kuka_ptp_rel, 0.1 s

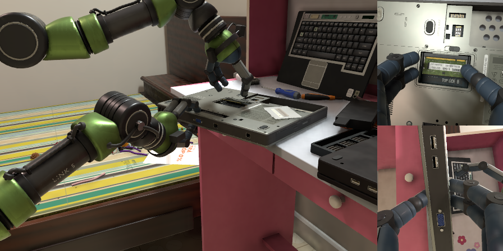R joints -23 27 82 11 -59 -14, 763 114 16, 82 58 1, -1 0 100, 17, tips 0 -17 144, 12 17 145, -12 17 145. L joints -6 66 41 21 -73 105, 883 138 65, 37 27 -89, 34 -93 -14, 53, tips 0 35 145, 12 -34 147, -12 -35 147. Torso joints 338. Camera 473 -572 258, 36 87 -33, 92 -39 -5

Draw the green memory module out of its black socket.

R: GRIP(2.0)
L: PTP_REL {A1 0.03, A2 -0.18, A3 0.19, A4 0.02, A5 -0.02, A6 -0.04}
L: GRIP(53.6)
